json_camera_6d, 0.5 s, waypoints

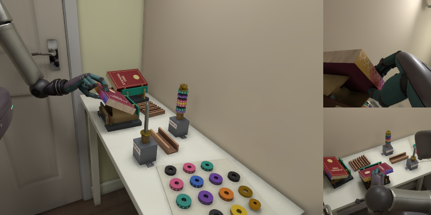R -228 -57 789, 84 54 9, 55 -82 -19, 20, tips 15 28 124, 24 63 125, 6 64 125, -10 43 56, -22 41 51. Camera 414, 8 -91 -40
{"arm": {"position": [-0.228, -0.057, 0.789], "rotation": [0.031, -0.205, 0.978, 0.548, -0.815, -0.188], "gripper": 0.020, "thumb": [0.015, 0.028, 0.124], "index": [0.024, 0.063, 0.125], "middle": [0.006, 0.064, 0.125], "ring": [-0.010, 0.043, 0.056], "little": [-0.022, 0.041, 0.051]}}

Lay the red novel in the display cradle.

{"arm": {"position": [-0.227, -0.057, 0.790], "rotation": [0.032, -0.205, 0.978, 0.546, -0.816, -0.189], "gripper": 0.031, "thumb": [0.016, 0.023, 0.124], "index": [0.024, 0.069, 0.126], "middle": [0.007, 0.070, 0.125], "ring": [-0.010, 0.043, 0.056], "little": [-0.021, 0.041, 0.051]}}
